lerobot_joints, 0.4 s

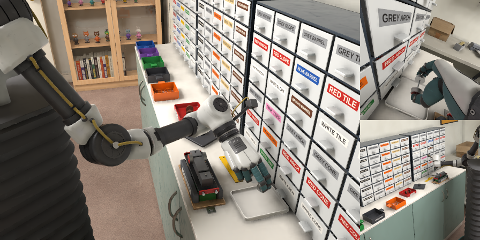R joints 14 25 70 -27 -90 123, 400 -577 82, 21 -34 -92, -54 -82 18, 47, tips 15 15 124, 24 78 125, 6 78 125, -10 42 57, -22 41 51. Torso joints 432. Base. Camera -227 -864 646, 65 58 -49, 66 -75 -2
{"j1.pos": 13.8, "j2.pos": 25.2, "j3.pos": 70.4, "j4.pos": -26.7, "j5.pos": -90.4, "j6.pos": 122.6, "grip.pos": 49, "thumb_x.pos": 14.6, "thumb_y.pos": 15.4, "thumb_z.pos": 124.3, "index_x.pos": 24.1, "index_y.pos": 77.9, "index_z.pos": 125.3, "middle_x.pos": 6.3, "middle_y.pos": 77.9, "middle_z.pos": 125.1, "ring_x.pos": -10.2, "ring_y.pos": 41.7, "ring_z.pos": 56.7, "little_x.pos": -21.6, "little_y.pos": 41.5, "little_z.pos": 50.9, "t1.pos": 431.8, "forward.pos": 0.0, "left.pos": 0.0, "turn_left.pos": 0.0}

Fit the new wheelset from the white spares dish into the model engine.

{"j1.pos": 2.9, "j2.pos": 26.5, "j3.pos": 87.5, "j4.pos": -27.4, "j5.pos": -88.4, "j6.pos": 109.7, "grip.pos": 34, "thumb_x.pos": 18.6, "thumb_y.pos": 52.4, "thumb_z.pos": 113.3, "index_x.pos": 21.5, "index_y.pos": 58.8, "index_z.pos": 121.4, "middle_x.pos": 6.0, "middle_y.pos": 60.4, "middle_z.pos": 119.5, "ring_x.pos": -10.4, "ring_y.pos": 41.9, "ring_z.pos": 56.6, "little_x.pos": -21.2, "little_y.pos": 41.5, "little_z.pos": 50.6, "t1.pos": 431.8, "forward.pos": 0.0, "left.pos": 0.0, "turn_left.pos": 0.0}
